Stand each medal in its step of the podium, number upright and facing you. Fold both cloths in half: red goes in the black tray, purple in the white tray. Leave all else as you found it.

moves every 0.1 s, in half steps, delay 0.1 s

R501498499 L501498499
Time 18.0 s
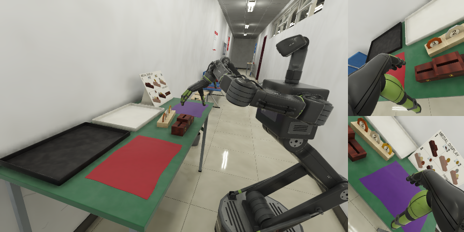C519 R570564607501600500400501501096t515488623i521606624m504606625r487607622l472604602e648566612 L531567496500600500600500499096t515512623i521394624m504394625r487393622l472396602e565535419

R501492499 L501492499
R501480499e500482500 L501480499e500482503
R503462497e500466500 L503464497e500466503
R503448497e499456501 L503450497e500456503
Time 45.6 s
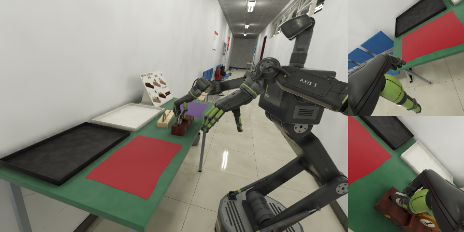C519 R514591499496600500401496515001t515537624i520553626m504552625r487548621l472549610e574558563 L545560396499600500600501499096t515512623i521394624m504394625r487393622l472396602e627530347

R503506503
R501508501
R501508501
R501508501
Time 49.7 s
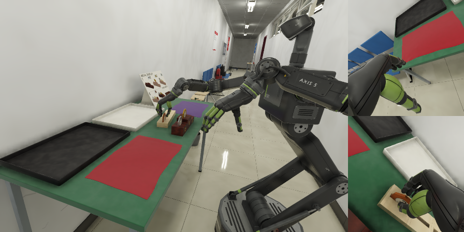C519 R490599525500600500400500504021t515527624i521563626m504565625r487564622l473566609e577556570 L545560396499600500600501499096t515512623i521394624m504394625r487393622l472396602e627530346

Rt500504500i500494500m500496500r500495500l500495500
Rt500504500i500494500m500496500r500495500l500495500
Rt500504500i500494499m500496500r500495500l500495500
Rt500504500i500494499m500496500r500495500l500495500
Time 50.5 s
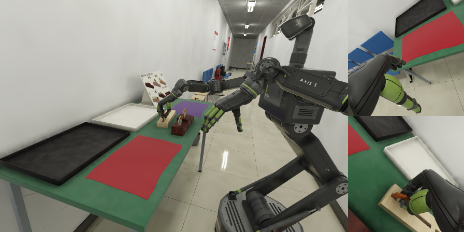C519 R490600525500600500400500504005t515534624i521555626m504554625r487552622l472554609e577557570 L545560396499600500600501499096t515512623i521394624m504394625r487393622l472396602e627530346

Rt501509498i500494498m500500499l500498500
Rt502516495i500491497m500499498
Rt502520493i499489496m500497498
Ri499488495r501496498
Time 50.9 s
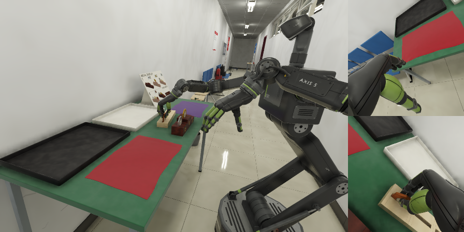C519 R490600525500600500400500504002t515537624i522554626m504553624r487550622l472551609e577557570 L545560396499600500600501499096t515512623i521394624m504394625r487393622l472396602e627530346

Ri499487494m500496498l500499500
R503496503
R503482503t501518493i498487495m500497499
R503462503
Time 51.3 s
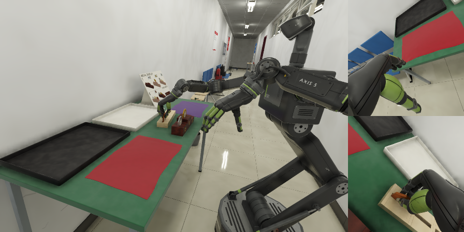C519 R490599525500600500400500504001t516537624i522554625m504552624r487549622l472551609e577557570 L545560396499600500600501499096t515512623i521394624m504394625r487393622l472396602e627530346

R507440504e495470509
R518432513500502500500
R546450536500506500500
R569478558501510499500
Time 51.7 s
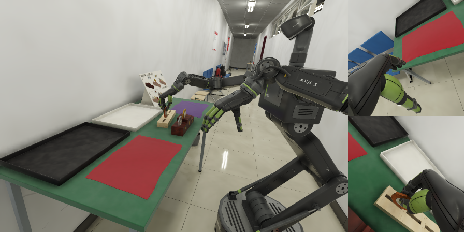C519 R493588527500600500400500505001t516537624i521554626m504552624r487549621l472550609e577552572 L545560396499600500600501499096t515512623i521394624m504394625r487393622l472396602e627530346

R584494568501512499500
R585496564500514500500
R582502547499510499500
R575506528499508499500
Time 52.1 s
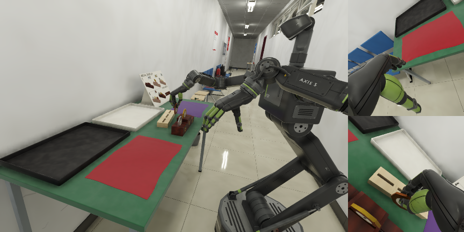C519 R510587540499600500401499514001t516537624i521554626m504552624r487549621l472550609e588553587 L545560396499600500600501499096t515512623i521394624m504394625r487393622l472396602e627530346

R573512512e543494539
R570514504501504499500e537496531
R558512501
R544510499
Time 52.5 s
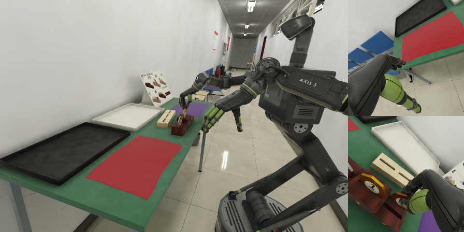C519 R525589542500600500402500517001t516537624i521554626m504552624r487549621l472550609e598553596 L545560396499600500600501499096t515512623i521394624m504394625r487393622l472396602e627530346

R525506499t499518493i499486494
hold
hold
R500496500500502500500
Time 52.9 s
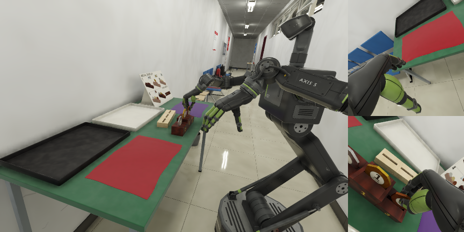C519 R529591542500600500402500518001t516537624i522553626m504552624r487549622l472550609e601553598 L545560396499600500600501499096t515512623i521394624m504394625r487393622l472396602e627530347

hold
hold
hold
R500500500501500501500
R499506499502502504500
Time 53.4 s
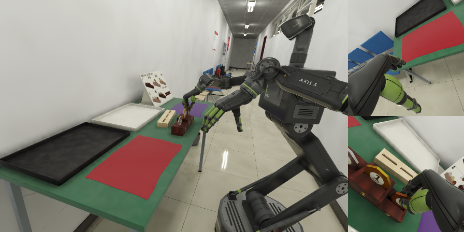C519 R529591542500600500402500518001t516537624i522553626m504552624r487549622l472550609e601553598 L545560396499600500600501499096t515512623i521394624m504394625r487393622l472396602e627530347

R500508500
R503508500501502501500
R501508501
R501508499
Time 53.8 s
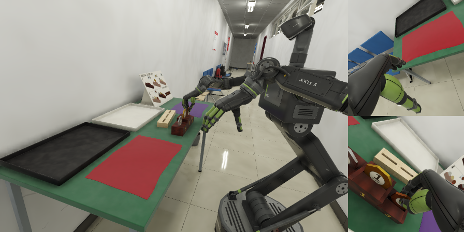C519 R529593542498600502402498520001t516537624i522553626m504552624r487549622l472550609e601554597 L545560396499600500600501499096t515512623i521394624m504394625r487393622l472396602e627530347

R501508501
R501508501
R501508501
R503508500
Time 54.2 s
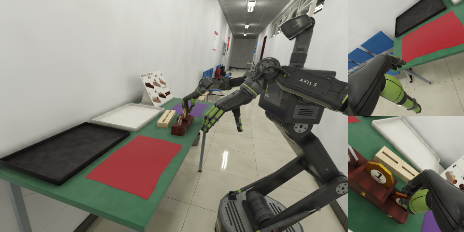C519 R529595542498600502402498520001t516537624i522553626m504552624r487549622l472550609e601555597 L545560396499600500600501499096t515512623i521394624m504394625r487393622l472396602e627530346

R501508501
R501508501
R501508501
R503508500
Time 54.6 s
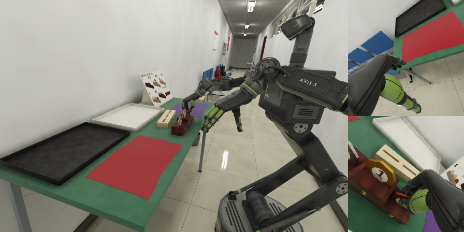C519 R529598542498600502402498520001t515537624i522553626m504552624r487550622l472550609e602556597 L545560396499600500600501499096t515512623i521394624m504394625r487393622l472396602e627530347

hold
R501496501
R501498501
hold
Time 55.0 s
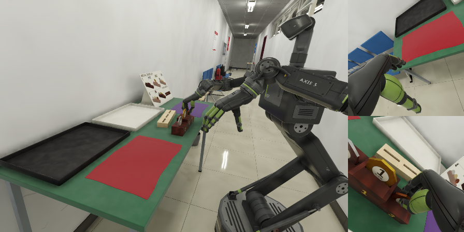C519 R529598542498600502402498520001t515537624i522553626m504552624r487550622l472550609e602556597 L545560396499600500600501499096t515512623i521394624m504394625r487393622l472396602e627530347

hold
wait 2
R501494499t499516494 L502498507
Rt499507498i499494498m500499500r500499499 L502498515
R501492501t500499500i500501500m500501500r500501500 L503498527
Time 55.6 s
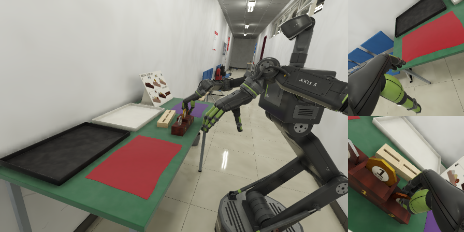C519 R529598542498600502402498520001t515537624i522553626m504552624r487550622l472550609e602557597 L545560397499600500600501499096t515512623i521394624m504394625r487393622l472396602e626530347

R501488501t500498500i500503500m500503500r500503500l500503500 L502498537
R501478501t500496500i500505500m500505500r500504500l500505500 L501498547
R503468500t500488500i500514500m500514501r500516500l500518500 L501498555
R503450500t500477500i500525500m500519501r500527501l500527500 L503498562
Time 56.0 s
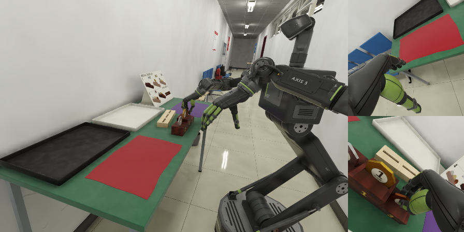C519 R529596542498600502402498520007t515534624i522556626m504555625r487552622l472553609e601556597 L545560404499600500600501499096t515512623i521394624m504394625r487393622l472396602e621530348

R503434500t500469500i499531500m500530501r500530501l499532499 L502498564
R508428491t500470500i499534499m500534501r501534500l500529496 L503498565
R515428481500498500500t500479499i499524498m500526500l501521494 L502496566
R525434463499492499500t500486498m500518499r500515498l502512495 L502498564
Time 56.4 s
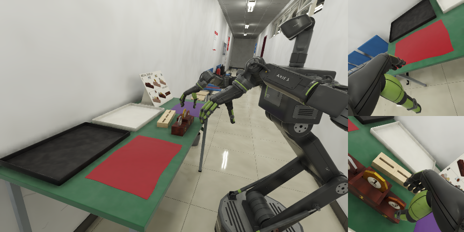C519 R529583541498600502402498520074t515501625i521593627m504588627r487588623l471590609e599552597 L545561418499600500600501499096t515512623i521394624m504394625r487393622l472396602e609530352

R537440447499486499500i500505498r500509499l500508496 L502498564e442488537
R545446436499484499500i500502499m500504499 L502498561
R548450433500484497500i500501500l500502499e460480472 L501498558
R546452434500484497500r500501500e459478468 L501500550
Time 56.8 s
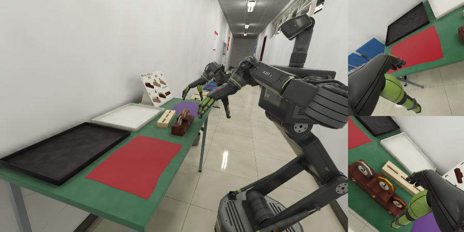C519 R536571531498600501401498512096t515488623i521605624m504606626r488606622l472604603e593548593 L545560431499600500600501499096t515512623i521394624m504394625r487393622l472396602e596528360

R541456440499486499500e465470473 L502498540
R530468455499490499500e475464483 L503498530500500500500
R521478471500494497500e484462491 L504498520
R512488487 L502498510
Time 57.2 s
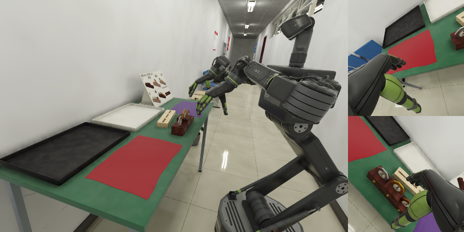C519 R544562518499600500400499502096t515488623i521606624m504606625r488607622l472604602e586542588 L545561440500600500600500499096t515512623i521394624m504394625r487393622l472396602e588527366

L502498504500500500500
R501500499
hold
hold
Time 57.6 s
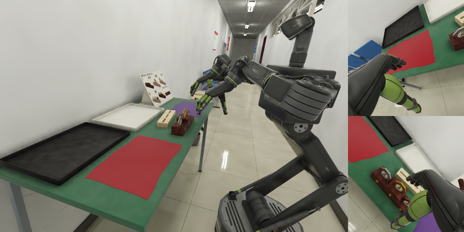C519 R546561517500600500400500500096t515488623i521606624m504606625r488607622l472604602e585539587 L545561442500600500600500499096t515512623i521394624m504394625r487393622l472396602e587527368

Li499500500m500507500r500502500
Li497500500m500533494r500520501l501508504
Li495500500m501555473r501552487l503537506
Lm502549457r502561457l507561486
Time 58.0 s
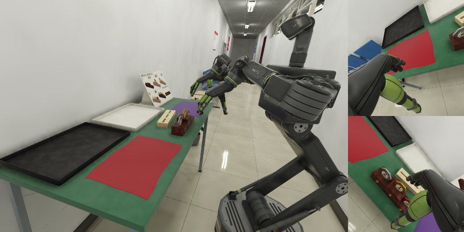C519 R545561516500600500400500501096t515488623i521606624m504606625r488607622l472604602e584539587 L545561442500600500600500499091t515512623i519394624m504418622r488408623l473402605e587527367

Li497500500m502526462r502540448l506552460
Lr502512463l504525456
Lm500502493r501501488l501504475
Lm500500495r500500498
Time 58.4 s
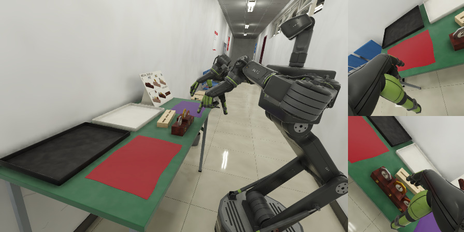C519 R545561516500600500400500501096t515488623i521606624m504606625r488607622l472604602e584539587 L545561442500600500600500499071t515512623i515395624m506456579r490460570l479462567e587527367

Lm500500496r500500498l501500498
Ri499500500m500494500r500498500 Ll500500498
Ri497500500m500467494r500479501l500492504 Lr500500498
Ri495500500m501445473r501448487l503465506 Lr500500498l500500498
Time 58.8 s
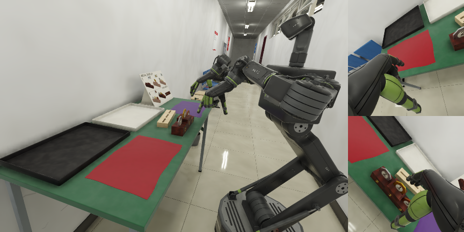C519 R545561517500600500400500501096t515488623i521606624m504601625r488605622l472604603e584539587 L545561442500600500600500499071t515512623i515395624m506457575r490460568l479462562e587527367

Ri495500500m502450457r502439457l507440486
Rm501474462r502461447l506448460 Ll500499499
Rm500493477r501488462l505475456
Rm501499491r501499488l501496475 Ll500499499
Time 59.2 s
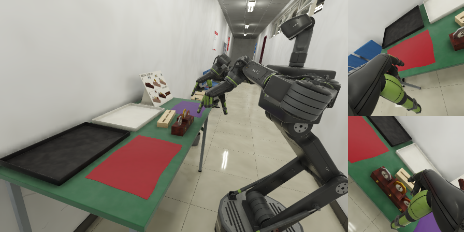C519 R545561517500600500400500501072t515488623i515605624m506544581r490540574l479539578e585539587 L545561442500600500600500499071t515512623i515395624m506457575r490460566l479461560e587527367

Rm501500495r500500498
Rr500500498l501500498
Rm500500499r500500498l500500498
Rr500500498l500500498
Rl500500498
B501500502
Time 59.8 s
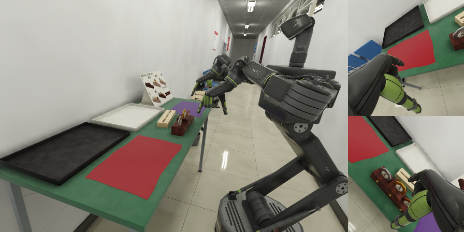C519 R545561517500600500400500501072t515488623i515606624m506544574r490540567l479538562e584539587 L545561442500600500600500499071t515512623i515395624m506457575r490460566l479461560e587527367

Rl500500499 B506498512
Rl500501499 B513495528
B521493545
B527491557
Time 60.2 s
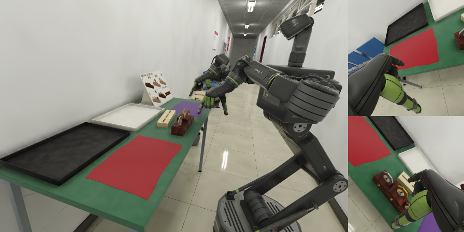C519 R541560512500600500400500495072t515488623i515605624m506544574r490540566l479539560e578539585 L544560437499600500600501505071t515512623i515395624m506457575r490460566l479461560e589527366

B531490565
B533490568
B533490569
B530491564
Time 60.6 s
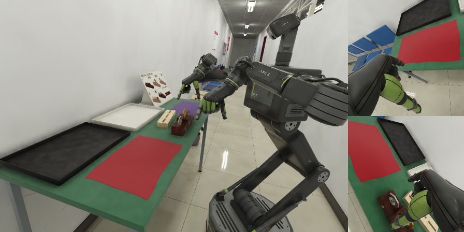C519 R522561493500600500403500476072t515488623i515606624m506544574r490540566l479539560e547539573 L540561421500600500597500524071t515512623i515395624m506457575r490460566l479461560e598527360

R506496500 B525492554
B518494540
B511496524
R506496503499500501500 L507496501 B505498511
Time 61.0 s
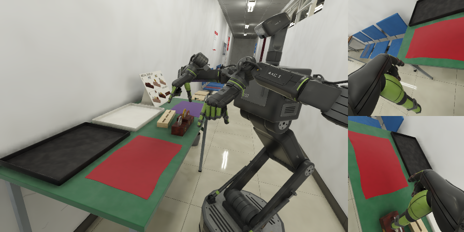C519 R511561477501600500408501462072t515488623i515606624m506544574r490540566l479539560e522539558 L540561408500600500592500538071t515512623i515395624m506457575r490460566l479461560e607527356

R504496501 B504496511
B509491525
B516486543
B521482556
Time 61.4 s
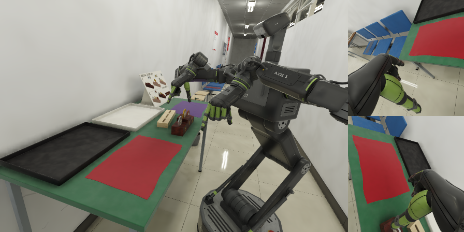C519 R510560471499600500410499456072t515488623i515606624m506544574r490540566l479539560e515539553 L542560404499600500590501544071t515512623i515395624m506457575r490460566l479461560e611527356

B524479564
B526477568
B526477568
B524479564
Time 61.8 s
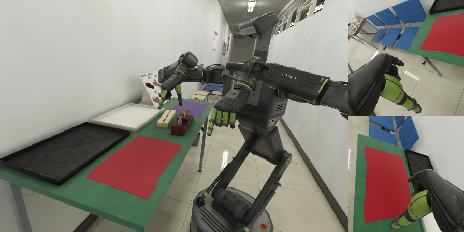C519 R499561453500600500420500440072t515488623i515606624m506544574r490540566l479539560e491539535 L544561393500600500580500560071t515512623i515395624m506457575r490460566l479461560e622527359

B520483554
B516487542
B510491526
B504497510
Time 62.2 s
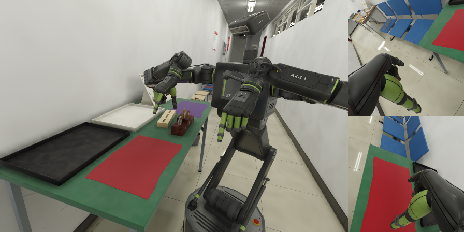C519 R495561437500600500430500428072t515488623i515606624m506544574r490540566l479539560e473539516 L548561385500600500570500571071t515512623i515395624m506457575r490460566l479461560e631527364

hold
hold
hold
hold
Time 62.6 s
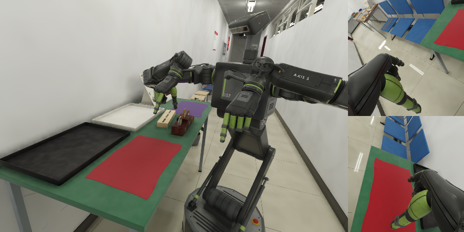C519 R496560437500600500431500428072t515488623i515606624m506544574r490540566l479539560e471539514 L550560385500600500569500572071t515512623i515395624m506457575r490460566l479461560e632527364

hold
hold
hold
hold
hold
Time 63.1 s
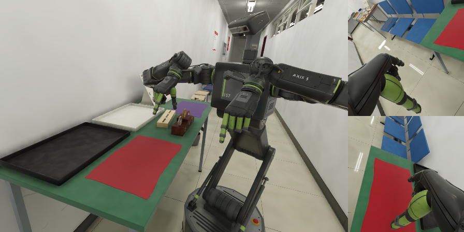C519 R495561437500600500431500428072t515488623i515606624m506544574r490540566l479539560e471539514 L549561385500600500569500572071t515512623i515395624m506457575r490460566l479461560e632527364

hold
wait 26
R492506500500498500500t500506501i500494501 L489506509501498501500t500497501i500506501
R479516502500494500500t500517502i500482502 L474516520502494504500t500488501i500516501
R465528503501490501500t500516501 L455528532503490506500i500516501
